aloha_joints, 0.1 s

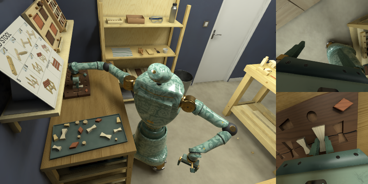R joints 107 118 -86 76 126 -117 50, 183 -744 906, 1 -1 -100, 79 62 0, 19. L joints 26 81 -45 124 85 -81 67, 347 383 701, 0 0 -100, 0 -100 0, 110. Torso joints 214. Base. Camera 1039 207 1869, -71 -28 -64, -43 90 8
[0.449, 1.413, -0.794, 2.165, 1.492, -1.416, 1.172, 1.00, 1.866, 2.054, -1.509, 1.331, 2.206, -2.042, 0.865, 0.18, 0.214, 0.000, 0.000, 0.000]

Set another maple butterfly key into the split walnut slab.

[0.451, 1.412, -0.793, 2.167, 1.493, -1.420, 1.175, 1.00, 1.867, 2.053, -1.519, 1.330, 2.202, -2.032, 0.860, 0.00, 0.214, 0.000, 0.000, 0.000]
